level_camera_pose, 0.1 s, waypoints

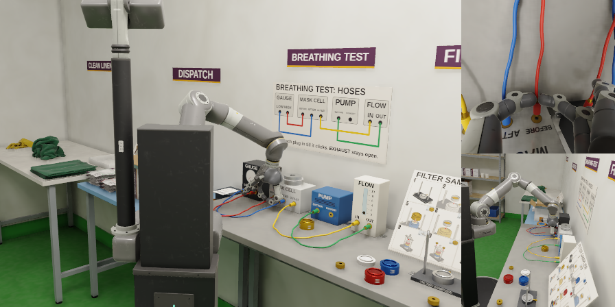R 167 580 1866, -9 97 22, -68 -22 70, 2, tips 0 -15 158, 30 107 170, 0 10 161, -30 106 170. Base. Camera 616, 0 19 98, 100 -1 0
R542645716491597522432478570002t500500500i500500500m500500500r500500500 B500500500

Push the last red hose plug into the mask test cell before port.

R543645718492597523431478569000t500503498i500499500m500496497
